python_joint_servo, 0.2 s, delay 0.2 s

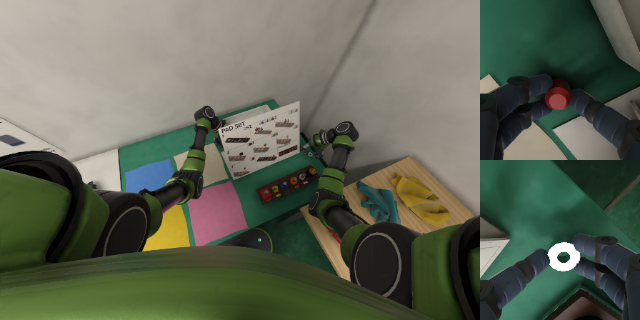R joints 18 23 76 41 -101 92, 599 -318 837, 0 0 -100, -21 -98 0, 19, tips 0 -17 145, 12 19 147, -12 19 146. L joints 3 24 73 40 -100 87, 606 179 820, 0 0 -100, -9 -100 0, 12, tips 0 16 145, 12 -15 146, -12 -13 146. Torso joints 628. Base. Head 8 62. Camera 99 8 1615, 46 7 -88, 14 -99 0
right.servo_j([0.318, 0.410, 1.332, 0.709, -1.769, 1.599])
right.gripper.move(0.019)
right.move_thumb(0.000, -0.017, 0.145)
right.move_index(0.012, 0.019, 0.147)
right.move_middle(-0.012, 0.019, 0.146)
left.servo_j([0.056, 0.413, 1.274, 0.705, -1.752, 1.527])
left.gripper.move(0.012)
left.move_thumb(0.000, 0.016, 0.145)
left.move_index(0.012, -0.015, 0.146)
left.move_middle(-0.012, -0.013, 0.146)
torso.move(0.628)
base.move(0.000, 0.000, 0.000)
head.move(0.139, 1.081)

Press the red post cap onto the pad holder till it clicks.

right.servo_j([0.333, 0.362, 1.541, 0.727, -1.833, 1.776])
right.gripper.move(0.004)
right.move_thumb(0.000, -0.006, 0.140)
right.move_index(0.012, 0.010, 0.144)
right.move_middle(-0.012, 0.012, 0.144)
left.gripper.move(0.000)
left.move_thumb(0.000, 0.006, 0.141)
left.move_index(0.012, -0.008, 0.144)
left.move_middle(-0.012, -0.005, 0.143)
